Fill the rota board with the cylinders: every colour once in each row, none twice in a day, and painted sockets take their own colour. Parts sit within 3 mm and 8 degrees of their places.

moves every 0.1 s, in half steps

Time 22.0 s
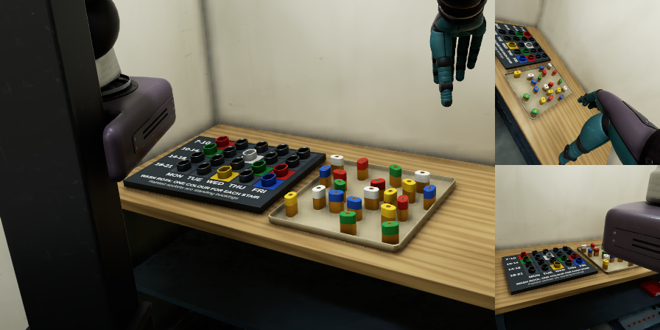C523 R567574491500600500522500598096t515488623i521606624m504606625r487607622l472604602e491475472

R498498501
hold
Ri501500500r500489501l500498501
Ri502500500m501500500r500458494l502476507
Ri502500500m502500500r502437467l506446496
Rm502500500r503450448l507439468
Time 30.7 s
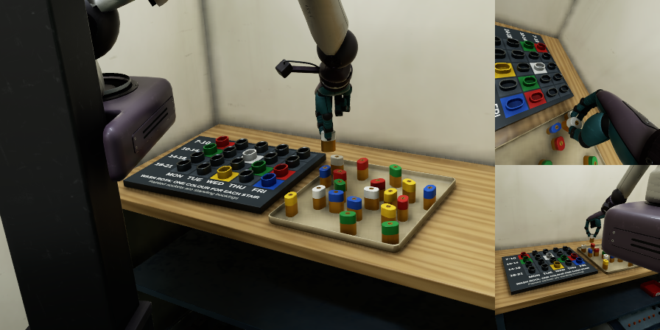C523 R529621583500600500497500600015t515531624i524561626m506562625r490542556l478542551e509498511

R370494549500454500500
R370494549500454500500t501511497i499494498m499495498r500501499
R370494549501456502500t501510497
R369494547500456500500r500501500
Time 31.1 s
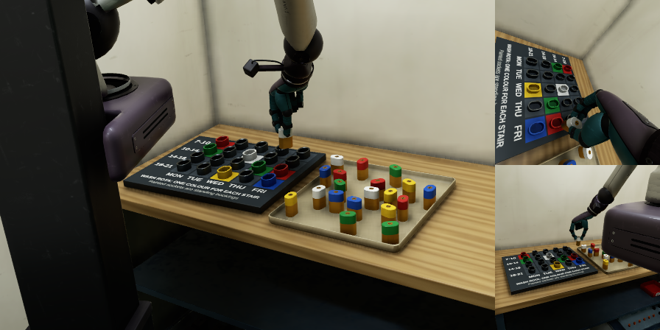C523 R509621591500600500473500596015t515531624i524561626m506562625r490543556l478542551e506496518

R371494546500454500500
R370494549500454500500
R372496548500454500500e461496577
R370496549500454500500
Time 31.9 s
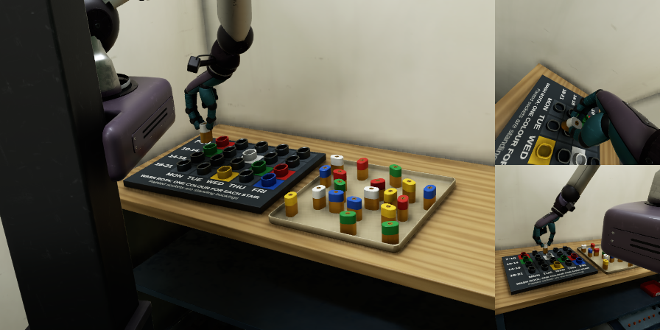C523 R462620609501600500424500565015t515531624i524561625m506562625r490543556l478542551e492495543

R392504539501466502500
R411510532500476500500
R439520519e468520544
R463526512e483524532
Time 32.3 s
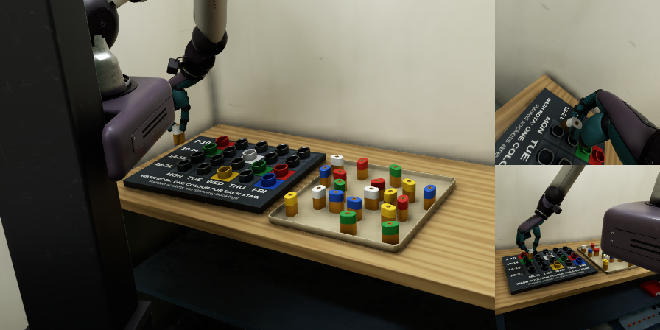C523 R447622615501600500416501554015t515531624i524561625m506562625r490543556l478542551e485498553

R482526505e496524519
R494520502501500502500e502522511
Re503514505
hold
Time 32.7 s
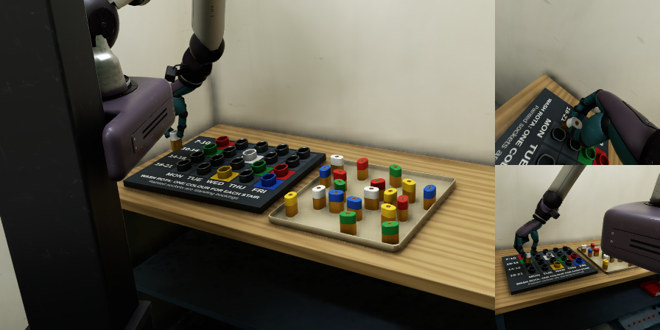C523 R446625616500600500416500554015t515531624i524561625m506562625r490543556l478542551e484501555

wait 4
R501500497
hold
hold
R501498497
hold
hold
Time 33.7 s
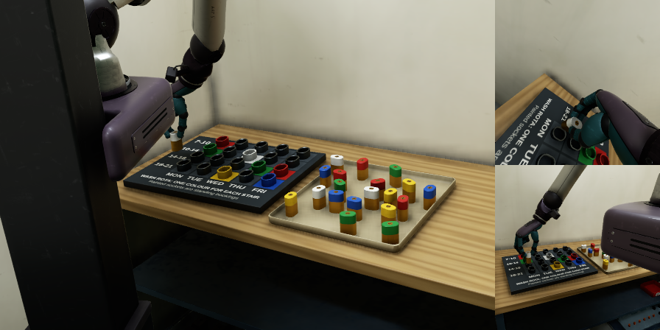C523 R446626616500600500416500554015t515531624i524561625m506562625r490543556l478542551e485502555

R510508494
R520518490500502500500t500511497
R520524490
R512522493
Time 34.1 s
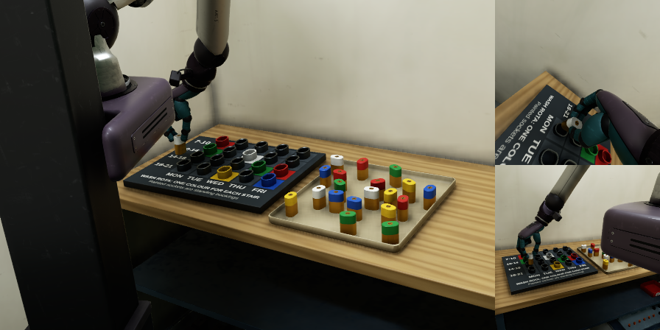C523 R448628615500600500416500555015t515531624i524561625m506562625r490543556l478542551e487504555

R502516496
R499510498
hold
hold
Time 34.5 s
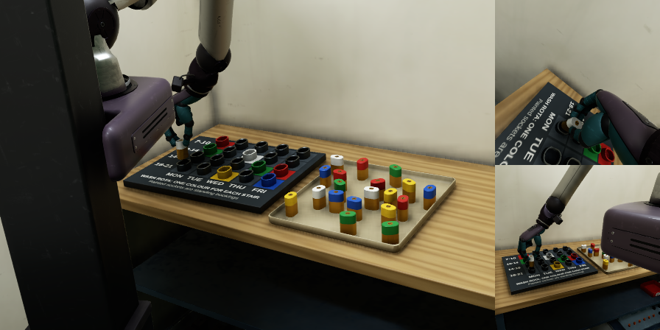C523 R449631614500600500416500555015t514531624i524561625m506562625r490543556l478542551e487506555

hold
R501508497
R501516497500502500500
R501522497
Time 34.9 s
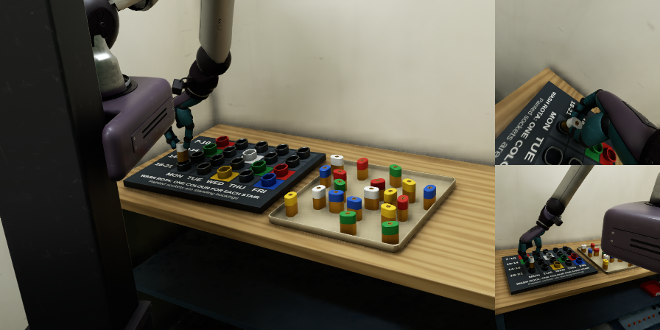C523 R449633614500600500417500555015t514531624i524561625m506562625r490543556l478542551e488507555

R499524498
R499526498
R501526497
R501518497
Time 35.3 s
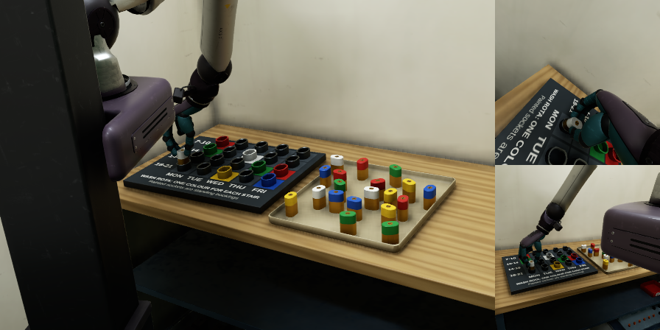C523 R449637614500600500417500556015t514531624i524561625m506562625r490543556l478542551e489512556

hold
hold
hold
Rt501505499i500497499m500497499
R501496497t501500500i500499500m500499500
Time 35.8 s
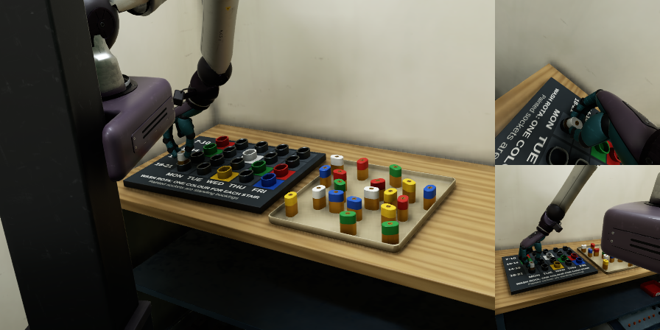C523 R449638614500600500417500556015t514531624i524561625m506562625r490543556l478542551e489513556

R501494497t500498500i500502500m500502500
R501488497t500496500i500504500m500504500
R501472497t500495500i500507500m500506500r500499502l500499501
R505454492500502500500t500496500r500500504l500500503
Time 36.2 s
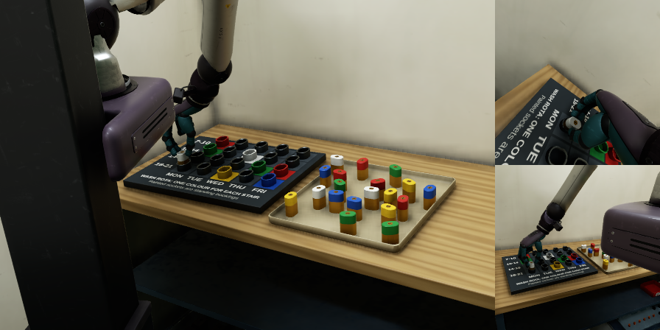C523 R449636614500600500417500556024t515527624i524565626m506566625r490543556l478541551e489511556

R525444472500508500500t500498500r500499505l500499503
R548446449500514500500r500499503l501498506
R572462426500520500500m501500500r500497504
R582478413500522500500r500498503l500500503e553468412
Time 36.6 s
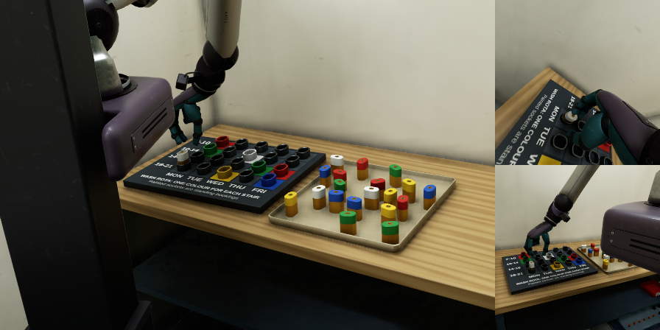C523 R454628609500600500420500560028t514525624i524569626m506569626r490542561l478539556e494502547

R590490406500524500500r500499503l500500502
R590496403500526500500r500500502
R593498404500526500500r500500502
R593498404500526500500
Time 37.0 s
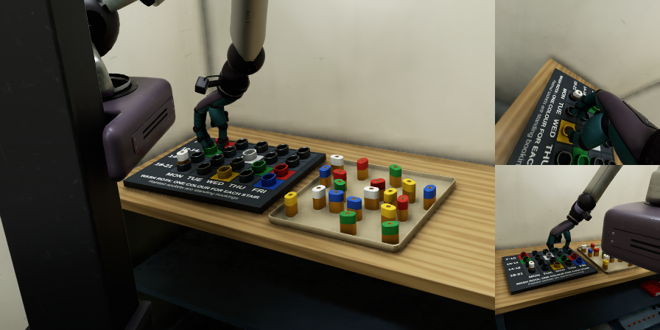C523 R472626591500600501431500573029t514525624i524569626m507569625r490540565l478539559e504500528

R593500404500524500500
R590500403500524500500
R590500403498526501500e519490406
R590498403498526501500e510488411
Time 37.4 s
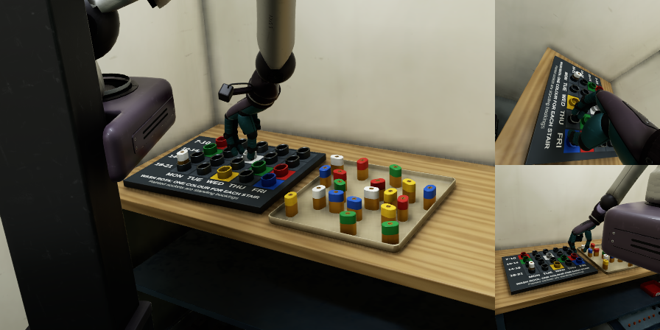C523 R488626574500600501443499582029t514525624i524569626m507569625r490540566l478539559e510499509

R590498403499526498500e505488414
R592500402499526498500
R592500402499526498500
R593500404500526500500
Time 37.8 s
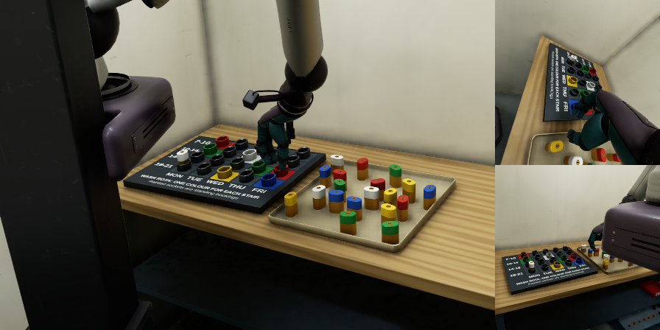C523 R505626558500600500457500590029t514525624i524569626m507569625r490540566l478539559e511497494

R591498405500526500500
R591498405500524500500
R590498403500524500500
R590500403500526500500
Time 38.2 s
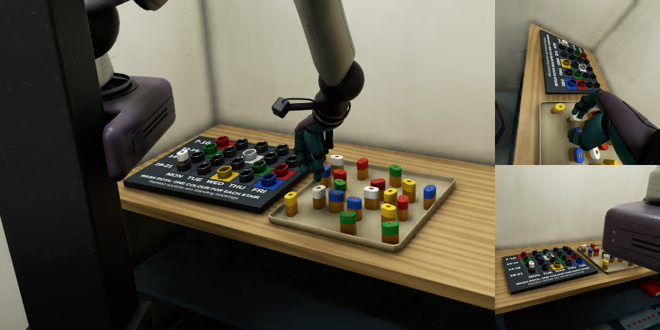C523 R521626541500600500471500596029t514525624i524569626m507569625r490540566l478539559e510497482

R591500405500526500500e493504455
R591500405499526498500
R589502409499526498500
R584504412499524498500
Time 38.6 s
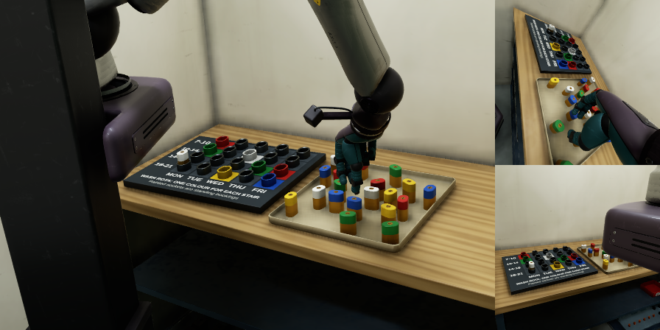C523 R538627525500600500487500599029t514525624i524569626m507569625r490540566l478539559e509498474

R572514424500518500500
R556522439500512500500
R535532462
R519536478
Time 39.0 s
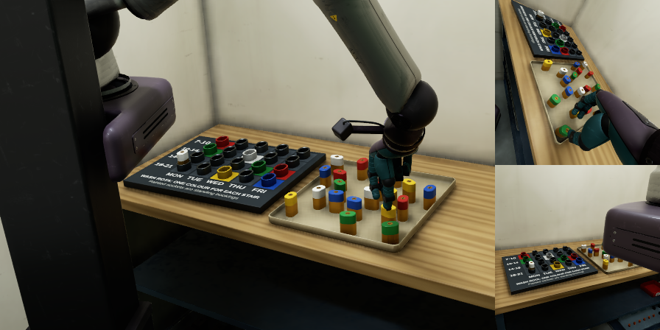C523 R549630513500600500496500600029t514525624i524569626m507569625r490540566l478539559e510504470

R506530491
R501522497
hold
R498504501
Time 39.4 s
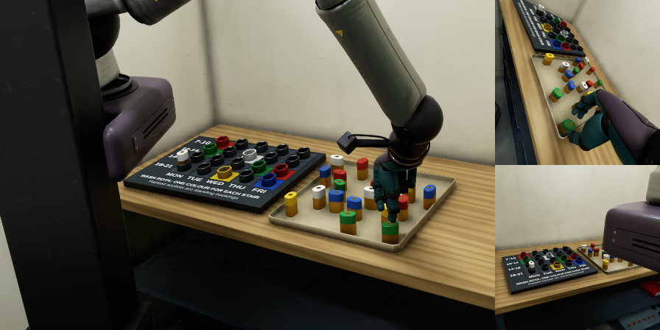C523 R550635512500600500496500600029t514525624i524569626m507569625r490540566l478539559e512508469

hold
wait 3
R497498502
hold
hold
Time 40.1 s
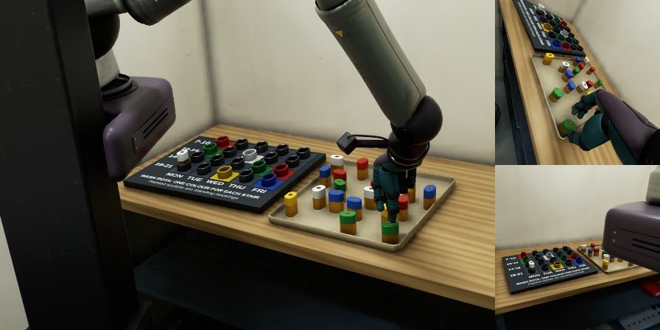C523 R550635512500600500496500600029t514525624i524569626m507569625r490540566l478539559e512508469

hold
R498510501500502500500
R501522502500506500500
R501530502
R500532500
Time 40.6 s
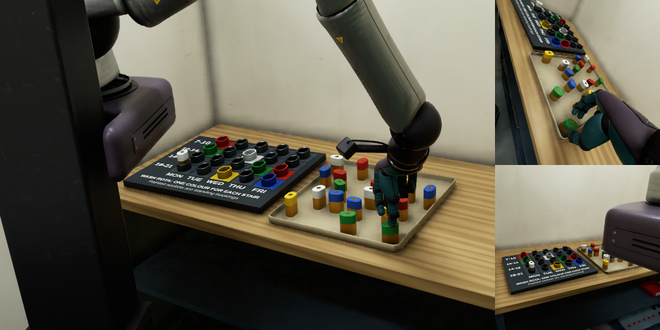C523 R550637513500600500498500600029t514525624i524569626m507569625r490540566l478539559e513511468

R497526499
R496522500
hold
hold
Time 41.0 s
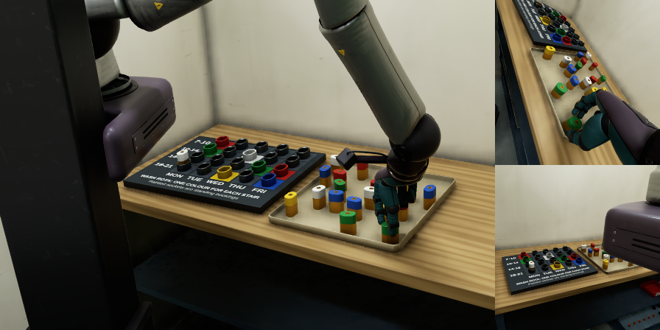C523 R550642512500600500498500600029t514525624i524569626m507569625r490540566l478539559e513514468

hold
hold
Rt501505500i500494500m500494500
hold
Ri500493500m500494500
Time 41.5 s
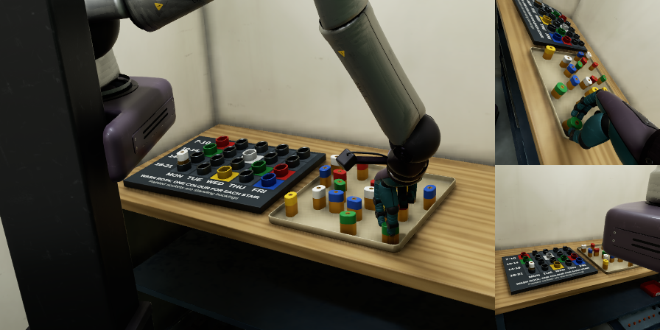C523 R550642513500600500498500600019t515529624i524563626m507564626r490540566l478539559e513514468

Rt500504500m500496499
hold
Rt500502499i499497499
Rt501509497i499493498m499494498r500501498l501500499
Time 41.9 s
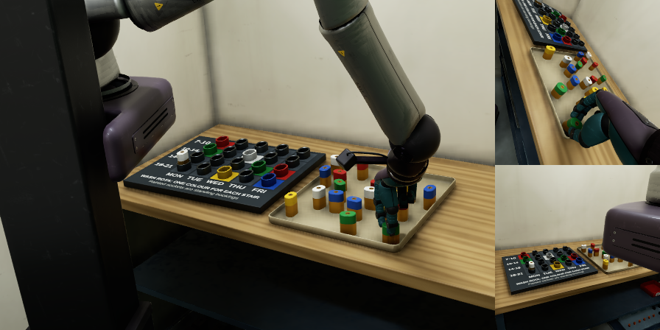C523 R550642513500600500498500600016t515530624i524561626m507562625r490540566l478539559e513514468

Rt501516495i498491497m499492497r500500497l501501497
R498488501t501515495r500500497
R498466501t501514496r500500497l501500497
R496436505500498500500t501513496r500500497l500500498e485444514
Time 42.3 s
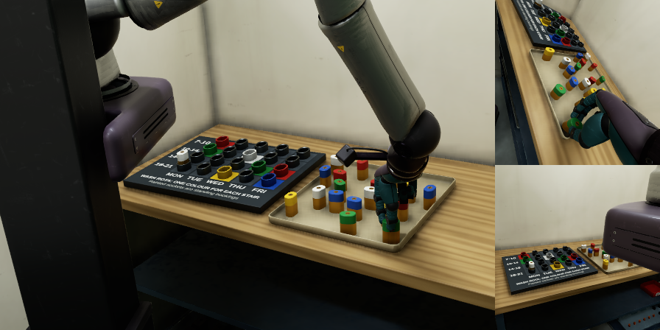C523 R550639513500600500498500600014t515531624i523560625m506561625r490540562l479540556e513513468

R492412510500496500500l500500498
R478408533500488500500t501512497i499493498m500494498r500500497l500500498
R458422562500478500500l500501498
R442448591500468500500t501511497r500501497l500501498
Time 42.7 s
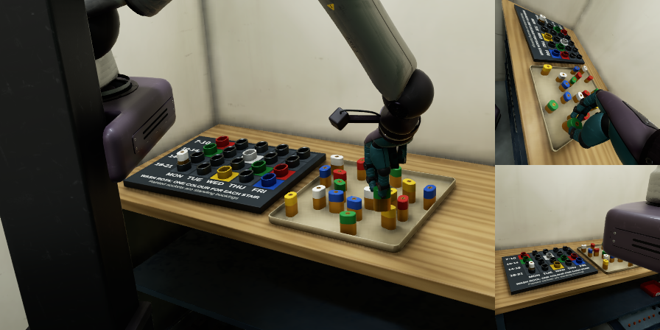C523 R546625519500600500490500599014t515531624i523560626m506561625r490540559l478541553e509500472

R431470608500464500500i499494498m500495498l500501498
R428486614500462500500t500509497i499495498l500501498
R426494615500462500500m500496498r500501499
R424496616500462500500t500508498i500496499
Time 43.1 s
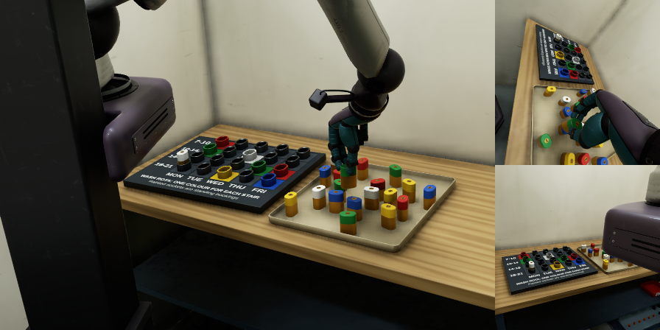C523 R533622539500600500467500595015t515530624i523560625m507561625r490541557l478542551e509496483

R424496616500462500500t501510498i500495499r500502499
R424496616500462500500t501512497i499494498m499495498
R424496616500462500500e499502595
R424496616500462500500t501510497i499495498r499501500
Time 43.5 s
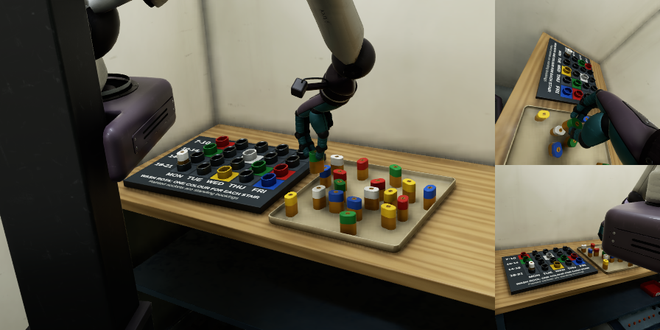C523 R520622560500600500446500584014t515531624i524559625m506561625r490543556l478542551e510496498

R424494616500462500500t501509497
R424496616500462500500t501509498
R423496615501462502500
R425496613501462502500t501511497
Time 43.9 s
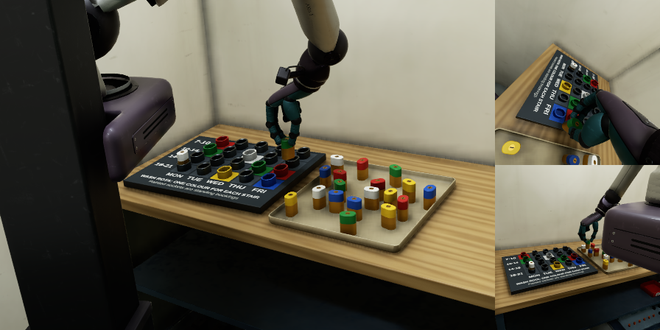C523 R507622580500600500428500570014t515530624i524559625m506561625r490543556l478542551e508498516

R427496612502464499500
R432500602502468499500t501510497
R442506588502476499500t500509498
R456514565500484500500
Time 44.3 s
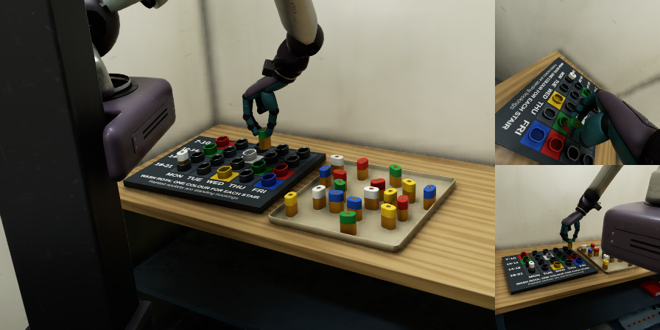C523 R496622598500600500417500555014t515530624i524559625m506561625r490543556l478542551e504502531

R470524543m500496499
R483526522i499496499
R491524508t501508498
R497514502
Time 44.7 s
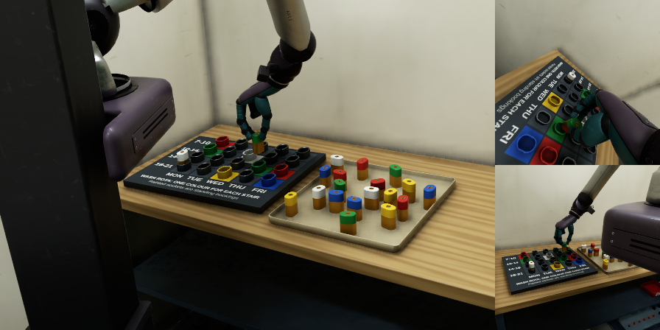C523 R493627602500600500416500554015t515531624i524560625m506561626r490543556l478542551e503507537

R499508498t501507498i499496499
Rt501506498m500497498l501500501
Rt500505498i499497499r500499501
Rl501499501
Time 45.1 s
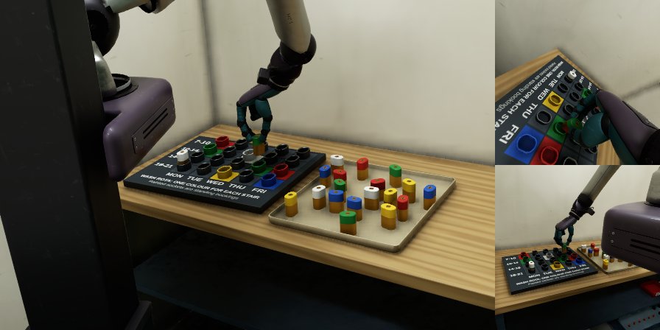C523 R494628602500600500416500554015t515530624i524560626m506561625r490543557l478542552e503508537

Rt500508498i499496499m500496499
Rt501512497i499494498m500495498
Rt501513497m500494498r500501499l500501499
R498496497
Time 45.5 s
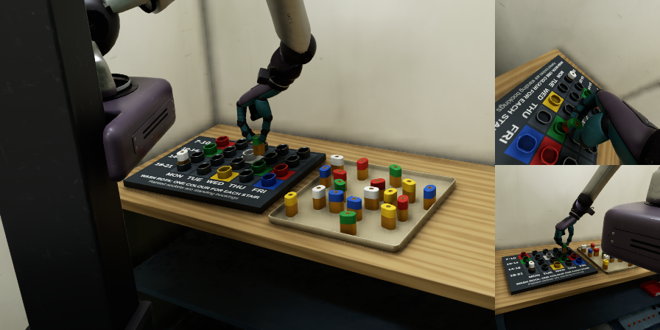C523 R494628602500600500416500554014t515531624i524559625m506561625r490543557l478541551e503508537

hold
Rt501511497
Rt501509497m500495498
R499498498t501508498i499495499
Ri499496499m500496498
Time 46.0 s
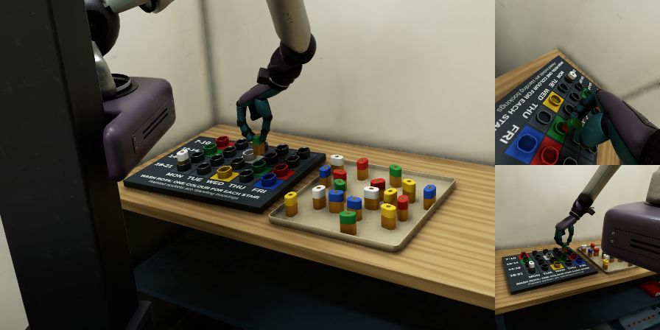C523 R494627602500600500416500554015t515531624i524560626m506561625r490543556l478542551e503508537

R499500498500498500500
R495510496500492500500
R492522495500484500500t501508498m500496499
R492530498500486500500
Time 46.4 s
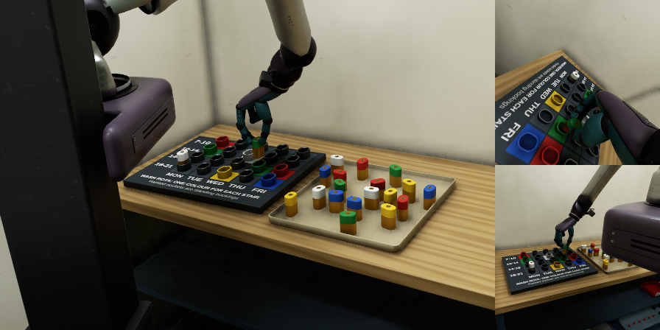C523 R493630602500600500413500549015t515530624i523560626m506561626r490543556l478542551e504509537

R494532499
R497530499t500507498
R498528497m500497498e500522512
R499526498i500497499r500499501l500499501
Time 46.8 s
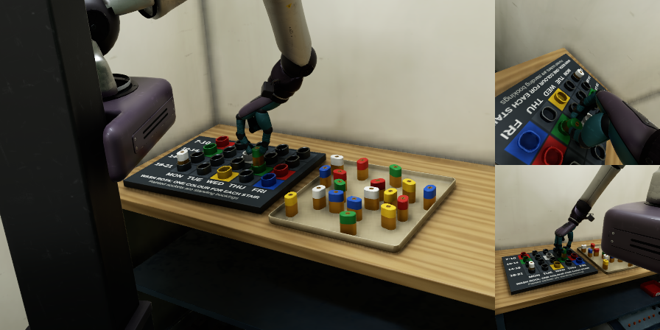C523 R493635602500600500412500547015t514530624i523559626m506561625r490543556l478542551e504514539

R499526498
R499518498t501508498i500496499m500496499
R499508498t501509498r500501499
Ri499495498m500495498l501501499
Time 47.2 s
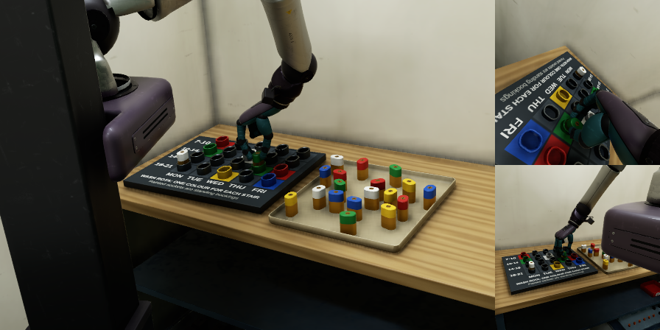C523 R493638602500600500412500547014t515531624i524559626m507561625r490543557l478541552e504517540

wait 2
R499500498t500504499i500498500m500498500
R499498498t500501500i500500501m500500501l500499501
R499496498t500498500i500502500m500502500
R499490498t500496500i500504500m500504500
R498470497t500494500i500509499m500507499r500499502l500500502
